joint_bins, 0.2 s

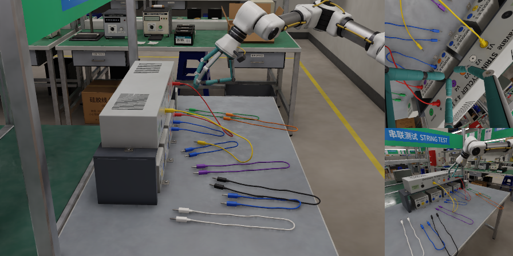R joints 127 51 -109 106 79 -65 53, 773 -245 1014, 58 5 -82, 81 8 58, 25, tips 0 -16 168, 17 10 199, -17 10 199. Torso joints 222. Base. Camera 736 1152 1460, 4 -92 -40, -100 -4 0

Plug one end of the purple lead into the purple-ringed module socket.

127 119 132 138 124 125 143 36 128 128 128 128 128 128 128 128 128 128 128 128 128
